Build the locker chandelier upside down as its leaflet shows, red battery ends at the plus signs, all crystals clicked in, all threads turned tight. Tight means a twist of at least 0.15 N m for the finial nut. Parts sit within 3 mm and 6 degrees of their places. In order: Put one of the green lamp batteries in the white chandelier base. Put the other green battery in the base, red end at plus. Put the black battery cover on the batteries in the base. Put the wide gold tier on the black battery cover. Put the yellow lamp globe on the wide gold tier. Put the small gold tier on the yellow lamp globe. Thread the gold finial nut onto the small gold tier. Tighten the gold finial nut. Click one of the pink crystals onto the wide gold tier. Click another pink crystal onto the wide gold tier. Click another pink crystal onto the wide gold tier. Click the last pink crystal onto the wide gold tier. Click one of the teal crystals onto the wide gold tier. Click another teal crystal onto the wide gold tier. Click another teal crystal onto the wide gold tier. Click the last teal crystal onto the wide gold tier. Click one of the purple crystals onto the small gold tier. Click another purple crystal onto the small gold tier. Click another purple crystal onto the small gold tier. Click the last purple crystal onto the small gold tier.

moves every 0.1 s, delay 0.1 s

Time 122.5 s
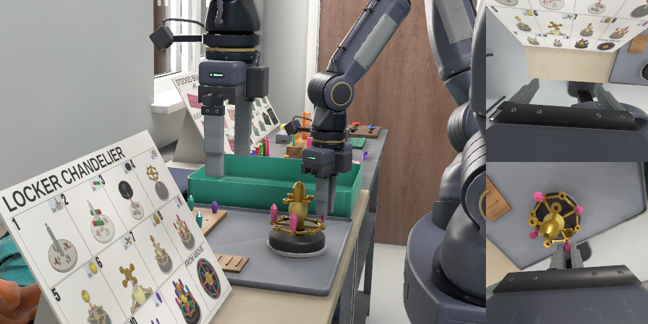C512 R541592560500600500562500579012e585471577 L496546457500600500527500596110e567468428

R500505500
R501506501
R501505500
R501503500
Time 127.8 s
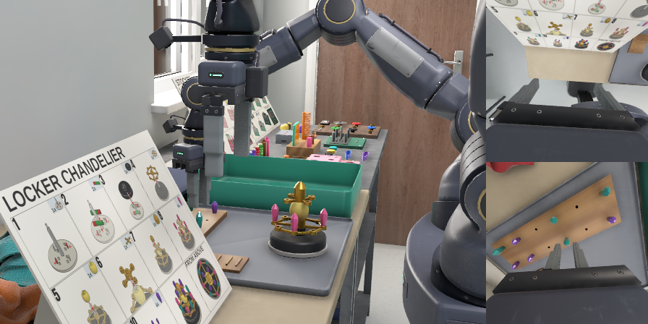C512 R479597584500600500561500579023e548501582 L496546457500600500527500596110e567468428

hold
hold
R501507500
R501513500
R501517500
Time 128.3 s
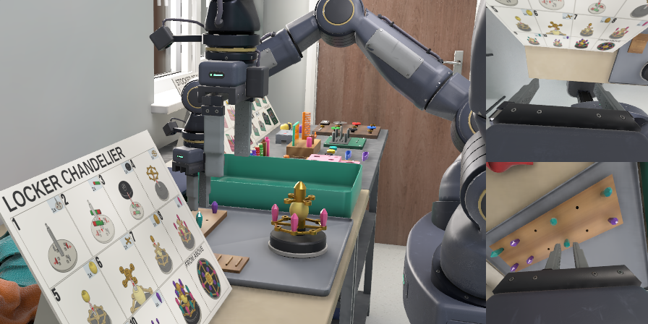C512 R479599584500600500561500579023e548501582 L496546457500600500527500596110e567468428

R500514500
R501509499
R501503500
hold
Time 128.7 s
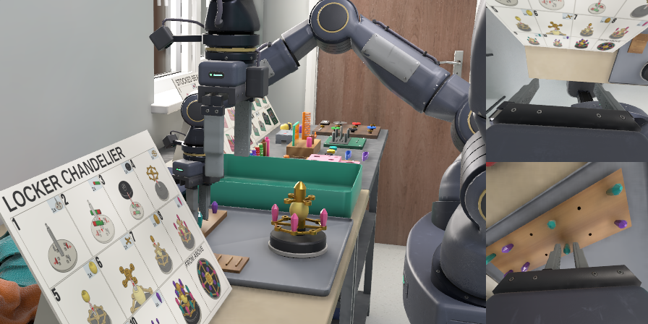C512 R479605584500600500561500579023e546504583 L496546457500600500527500596110e567468428

R501499500500500500477
hold
hold
hold
hold
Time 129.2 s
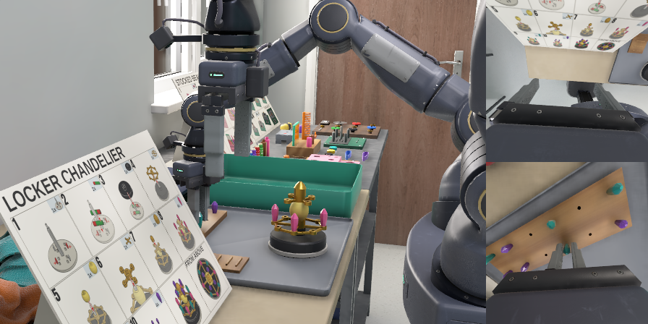C512 R479606584500600500561500579013e546504583 L496546457500600500527500596110e567468428

hold
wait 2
R501492500
R504484499
R518478495
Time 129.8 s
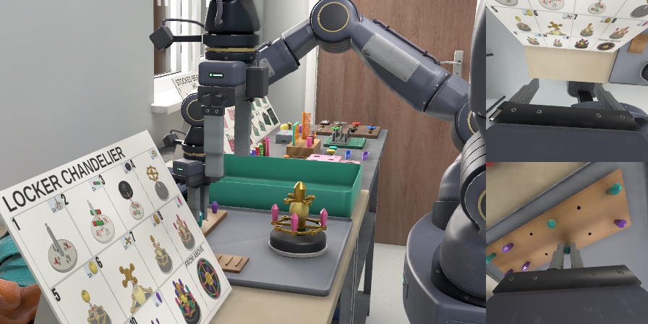C512 R479604584500600500561500579012e546504583 L496546457500600500527500596110e567468428

R535479491
R548481488
R552485487e535467502
R555486485e538469501
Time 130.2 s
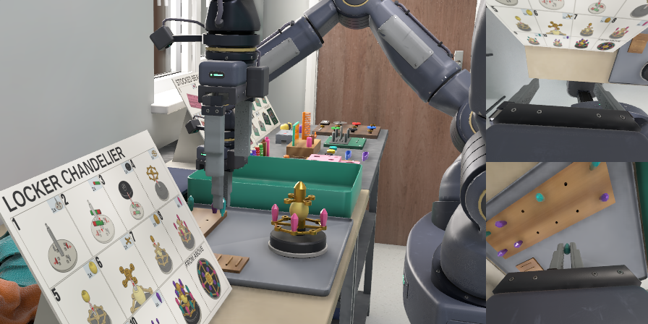C512 R494596581499600500561500579012e555492583 L497546457500600500527500596110e567468428

R556486486e539471499
R554487486e538474496
R548489488500501499500e534479496
R535498491e520488498
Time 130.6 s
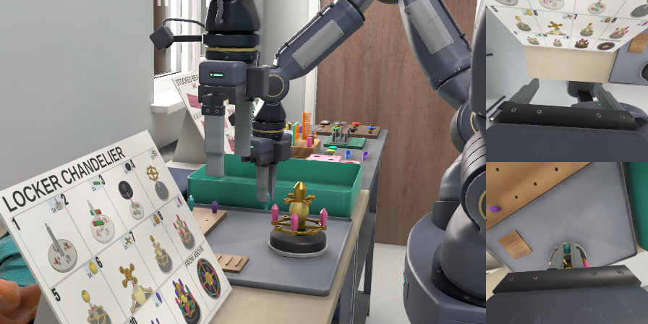C512 R516591576499600500561500579012e571480583 L496546457500600500527500596110e567468428

R518507495
R507508498
hold
hold
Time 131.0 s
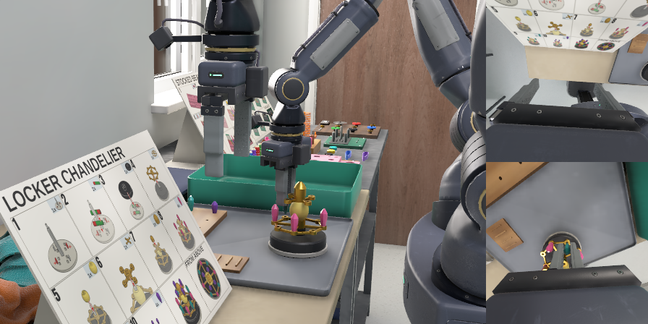C512 R523592574500600500562500579012e576477582 L496546457500600500527500596110e567468428

hold
R500502500
R500505500
R501507500
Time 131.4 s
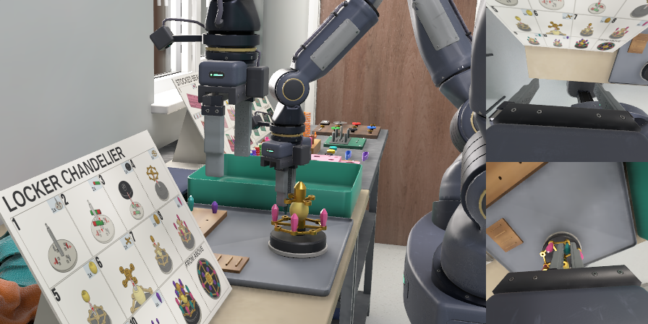C512 R523593574500600500562500579012e576477582 L496546457500600500527500596110e567468428

R501506500
R501503500500500501500
hold
hold
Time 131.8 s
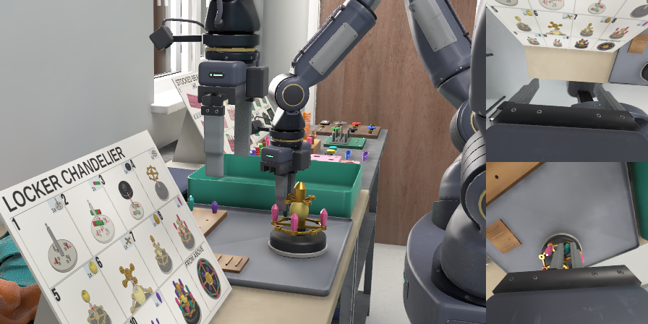C512 R523595574500600500562500579012e574478582 L496546457500600500527500596110e567468428

hold
R501502500
R501504500
R501506500
R501507500
R501507500
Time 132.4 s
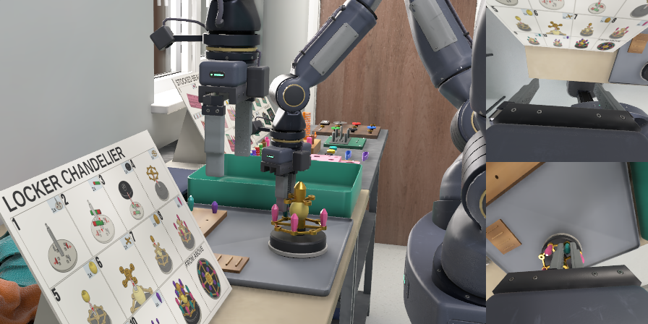C512 R523596574499600500562500579012e574478582 L497546457500600500527500596110e567468428

hold
R501504500
R501501500
R501499500
R501497500
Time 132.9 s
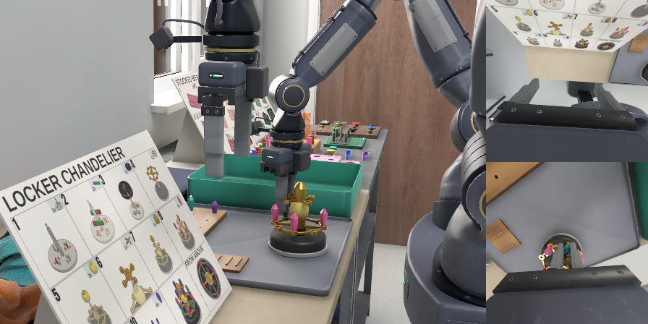C512 R523596574500600500562500579012e574478582 L496546457500600500527500596110e567468428

R501496500
hold
hold
hold
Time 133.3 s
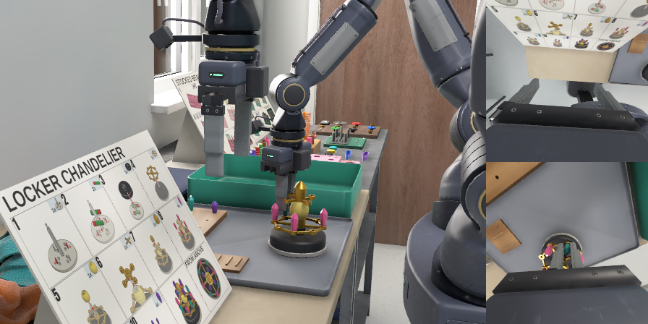C512 R523595574500600500562500579012e575478582 L496546457500600500527500596110e567468428

R501500500
R501501500500500500510
R501501500500500500506
R501500499
hold
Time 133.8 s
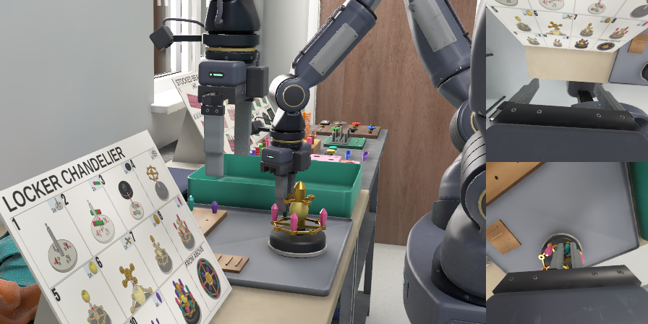C512 R523596574499600500562500579012e574478582 L496546457500600500527500596110e567468428

hold
hold
hold
hold
R501492500
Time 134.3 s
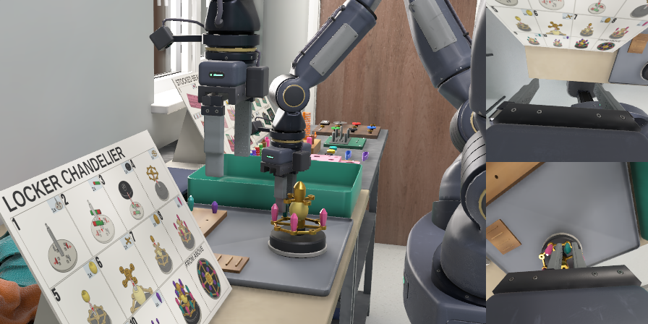C512 R523596574500600500562500579018e574478582 L496546457500600500527500596110e567468428

R500482500
R497468501500498500500
R491461503500496500500
R474471508500489500500
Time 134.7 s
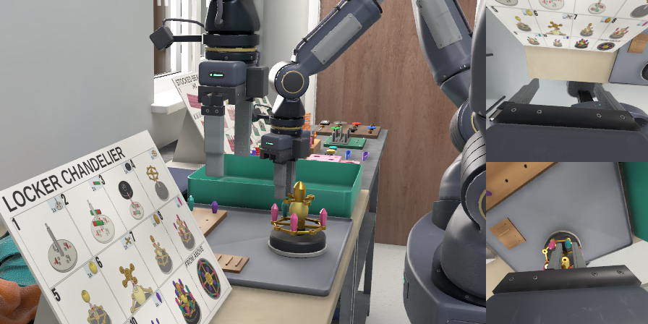C512 R522586574499600500560500580018e578476582 L496546457500600500527500596110e567468428

R457491511500483499505
R448507514500479499500
R446513514500478500500
R448515515500478501500
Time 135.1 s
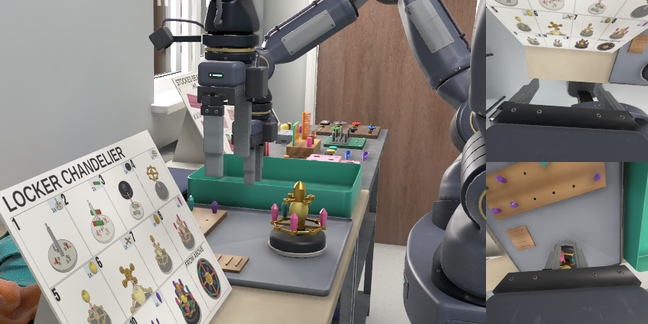C512 R504583578501600500539500592023e571480583 L496546457500600500527500596110e567468428

R447515514500478501500
R447515515500478501500
R447516514500479500500
R449516514500480500500
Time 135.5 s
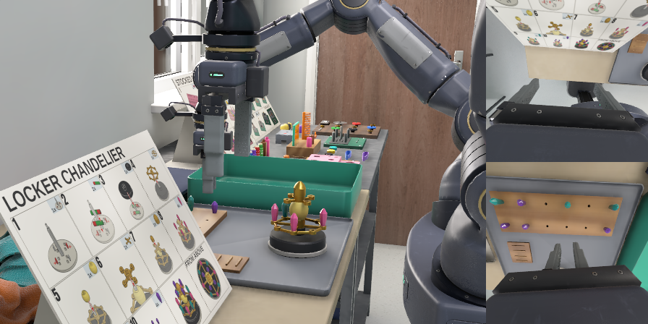C512 R482589583500600499509501600023e555494585 L496546457500600500527500596110e567468428

R453517512501481501500
R470517509501487501500
R487516504501494501500
R497510501
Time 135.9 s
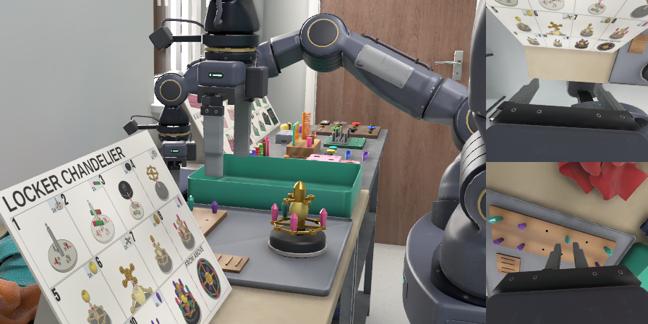C512 R466597587501600500487500599023e541513584 L496546457500600500527500596110e567468428

R500504500500500501500
R501500500
hold
R501500500
R501506500
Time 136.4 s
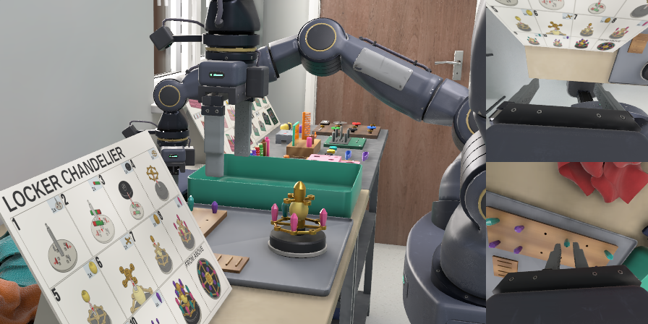C512 R466599587500600500487500599023e540515584 L496546457500600500527500596110e567468428

R501512500
R501516500
R501515500
R501510500
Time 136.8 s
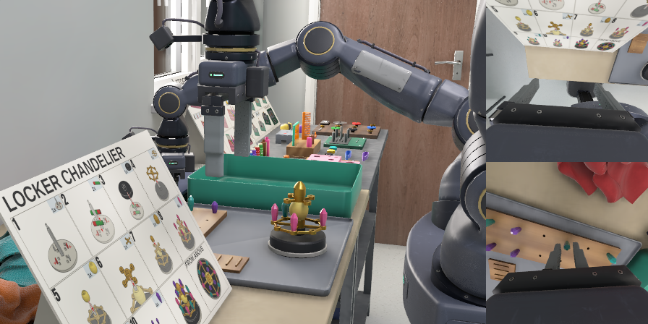C512 R466603587500600500487500599023e539517584 L496546457500600500527500596110e567468428

hold
hold
R501499500500500501477
hold
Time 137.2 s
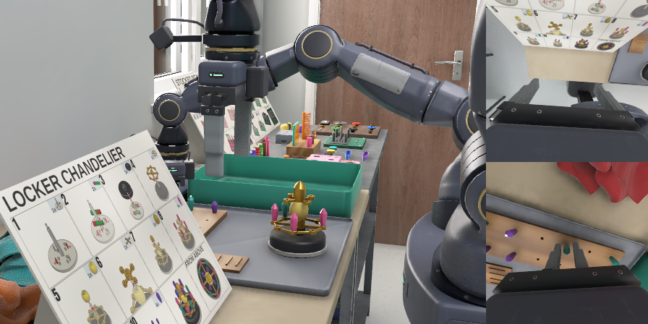C512 R466606587500600500487500599023e539518584 L496546457500600500527500596110e567468428

hold
hold
hold
hold
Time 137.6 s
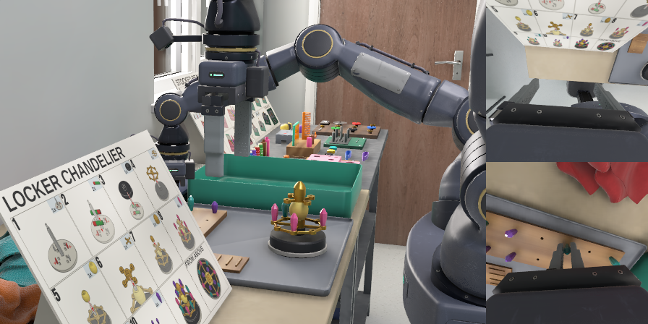C512 R466606587500600500487500599013e539518584 L496546457500600500527500596110e567468428

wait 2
R501492500
R503485498
R514479491
R527479484e519468505
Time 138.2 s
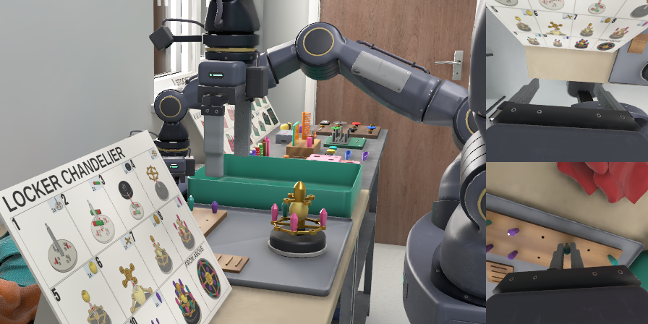C512 R466603587500600500487500599012e540516584 L496546457500600500527500596110e567468428

R538481478
R544484474
R546486472
R547486472
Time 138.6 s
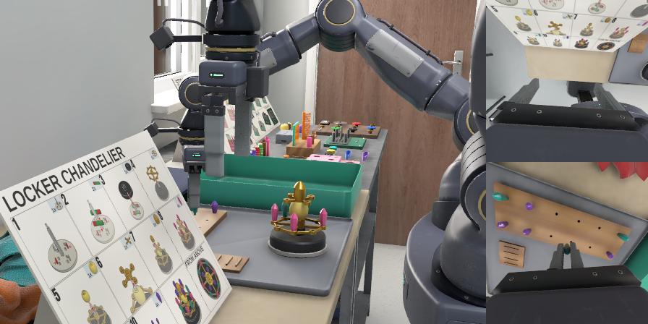C512 R479596579499600500487500599012e550501585 L496546457500600500527500596110e567468428

R547486473
R547486472
R546486472500501499500
R545488473
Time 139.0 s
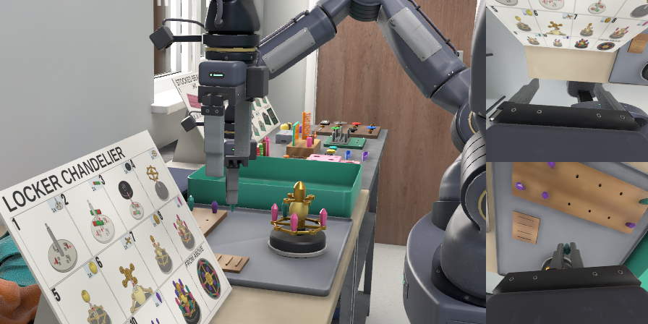C512 R499590569499600500487500599012e562487583 L496546457500600500527500596110e567468428

R543496475
R536505478
R522512487
R510514494
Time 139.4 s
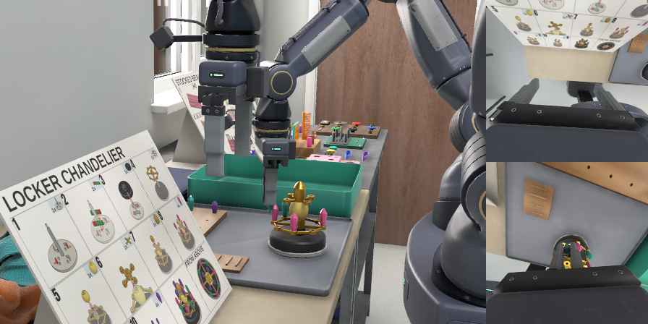C512 R516588559500600500488500599012e572479580 L497546457500600500527500596110e567468428

R503510499
R501504500
hold
hold
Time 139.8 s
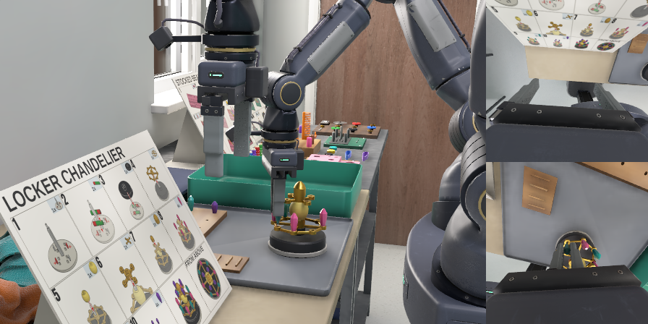C512 R518593557500600500488500599012e570479580 L496546457500600500527500596110e567468428

hold
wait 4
R500502501
R500505501
R501506501
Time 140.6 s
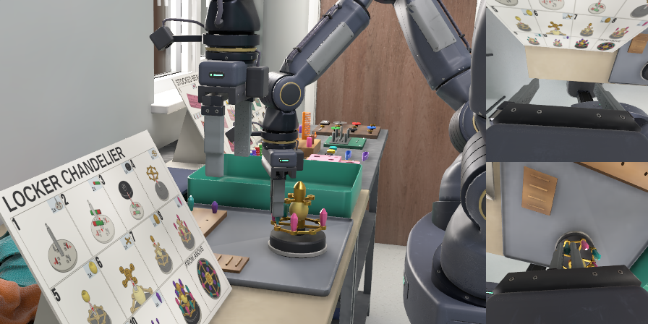C512 R518593558500600500488500599012e570479580 L496546457500600500527500596110e567468428

R501506500
hold
hold
hold
